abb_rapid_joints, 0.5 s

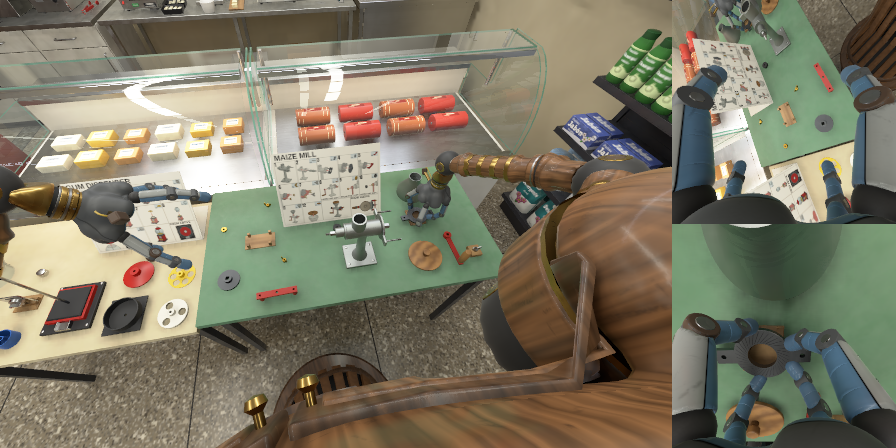R joints 72 79 -122 80 83 -57 158, 596 -603 22, 0 0 -100, -82 -58 0, 62, tips 0 -61 178, 21 -7 175, -4 21 175, -60 6 178. L joints 71 52 -68 125 -90 96 -130, 560 216 389, 10 -62 -78, -100 -7 -7, 195, tips 0 110 179, 110 0 179, 0 -110 179, -110 0 179. Torso joints 468. Base. Camera 104 -26 901, 53 -19 -83, -34 -94 0
T_ROB_R: MoveAbsJ [72.1,78.6,-121.7,80.3,82.5,-57.0,158.3], vmax, fine, tool0;
T_ROB_R: g_MoveTo 62.2;
T_ROB_R: Set_thumb [0.0,-61.1,177.9];
T_ROB_R: Set_index [20.6,-6.9,175.0];
T_ROB_R: Set_middle [-4.3,20.7,174.8];
T_ROB_R: Set_ring [-60.0,6.3,177.7];
T_ROB_L: MoveAbsJ [71.2,51.7,-68.0,124.8,-89.5,95.7,-130.2], vmax, fine, tool0;
T_ROB_L: g_MoveTo 195.4;
T_ROB_L: Set_thumb [0.0,109.8,178.8];
T_ROB_L: Set_index [109.8,0.0,178.8];
T_ROB_L: Set_middle [0.0,-109.9,178.8];
T_ROB_L: Set_ring [-109.8,0.0,178.8];
Set_torso [467.6];
Set_base [0.0,0.0,0.0];

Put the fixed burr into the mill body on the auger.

T_ROB_R: MoveAbsJ [84.3,78.1,-118.4,91.0,87.2,-48.5,137.2], vmax, fine, tool0;
T_ROB_R: g_MoveTo 47.2;
T_ROB_R: Set_thumb [0.0,-36.4,170.7];
T_ROB_R: Set_index [-8.3,6.6,156.2];
T_ROB_R: Set_middle [3.7,-7.1,157.0];
T_ROB_R: Set_ring [-23.1,-7.9,164.7];
